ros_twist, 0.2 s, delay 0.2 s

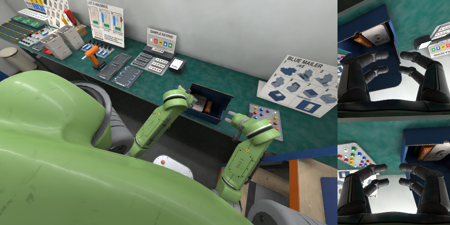R 479 -169 179, 63 3 -78, -3 100 2, 22, tips 18 -19 130, 18 19 131, -18 19 131, -18 -19 130. L 468 114 217, 71 2 -70, 22 94 25, 22, tips 18 19 130, 18 -19 130, -18 -19 130, -18 19 130. Base. Camera 89 29 723, 42 22 -88, 46 -89 0

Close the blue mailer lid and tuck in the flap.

right_twist: {linear: {x: 0.037, y: 0.204, z: -0.094}, angular: {x: 0.01, y: -0.27, z: 0.00}}
right_gripper: {position: 0.022}
right_thumb: {thumb_x: 0.000, thumb_y: 0.000, thumb_z: 0.000}
right_index: {index_x: 0.000, index_y: 0.000, index_z: 0.000}
right_middle: {middle_x: 0.000, middle_y: 0.000, middle_z: 0.000}
right_ring: {ring_x: 0.000, ring_y: 0.000, ring_z: 0.000}
left_twist: {linear: {x: 0.032, y: -0.046, z: 0.100}, angular: {x: 0.76, y: 0.17, z: -0.84}}
left_gripper: {position: 0.022}
left_thumb: {thumb_x: 0.000, thumb_y: 0.000, thumb_z: 0.000}
left_index: {index_x: 0.000, index_y: 0.000, index_z: 0.000}
left_middle: {middle_x: 0.000, middle_y: 0.000, middle_z: 0.000}
left_ring: {ring_x: 0.000, ring_y: 0.000, ring_z: 0.000}
cmd_vel: {linear: {x: 0.000, y: 0.000}, angular: {z: 0.00}}
